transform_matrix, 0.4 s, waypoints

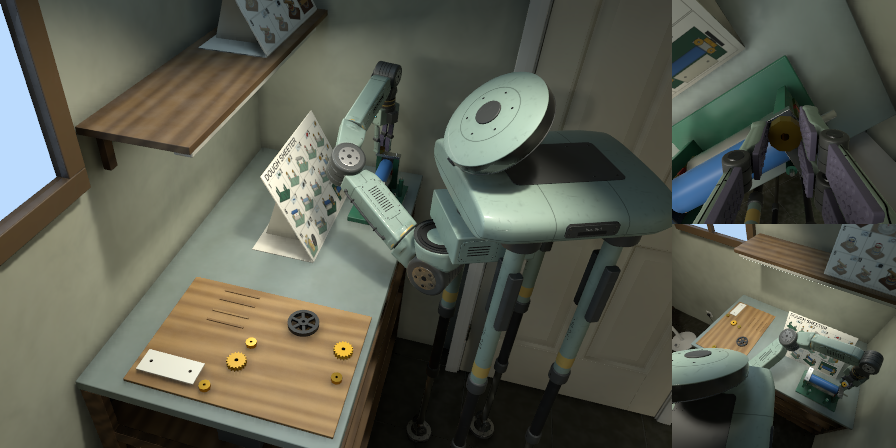R 259 -547 171, 0 0 -100, -83 -55 0, 24. Base. Camera 653 1026 1082, -13 -78 -61, -99 14 3
matrix: 0.553 -0.833 0.003 0.259 -0.833 -0.553 0.003 -0.547 -0.001 -0.004 -1.000 0.171; gripper: 0.024
base: 0.000 0.000 0.000

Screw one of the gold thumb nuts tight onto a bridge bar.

matrix: -0.313 -0.950 -0.001 0.258 -0.950 0.313 0.001 -0.548 0.000 0.001 -1.000 0.170; gripper: 0.015
